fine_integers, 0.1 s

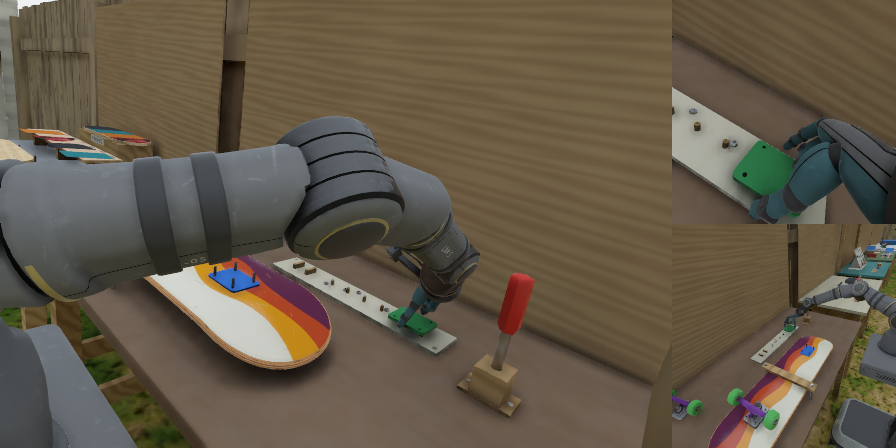R 681 -9 34, -1 39 -92, 100 0 -1, 47, tips 12 -1 104, 13 80 105, 5 36 62. Base. Camera 68 -309 377, 73 62 -28, 67 -73 14
68089,-891,3370,-19992,-19992,-3869,4657,1247,-107,10444,1268,8004,10546,531,3616,6199,0,0,0

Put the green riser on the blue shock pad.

68109,-872,2718,-20007,-20000,-3865,4664,1253,-121,10438,1264,8017,10541,530,3606,6197,-11,13,2
